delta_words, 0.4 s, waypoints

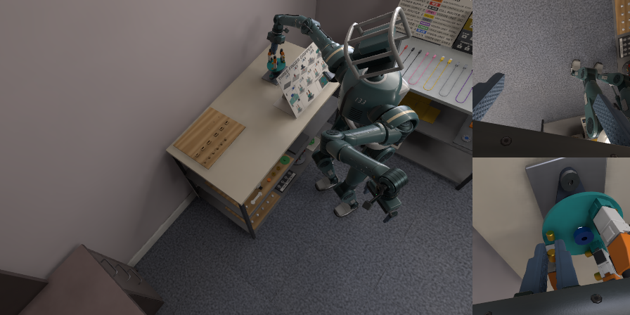R 36 1399 1622, -25 92 -30, 76 -1 -65, 11. L 345 1087 397, 0 100 0, -36 0 93, 110. Base. Camera 1548, -13 85 50, 99 15 0

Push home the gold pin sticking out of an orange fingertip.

R left 1 up 3 near 1 tipaway 5 ccw 1 tipright 4 close 4 L right 0 B500500500
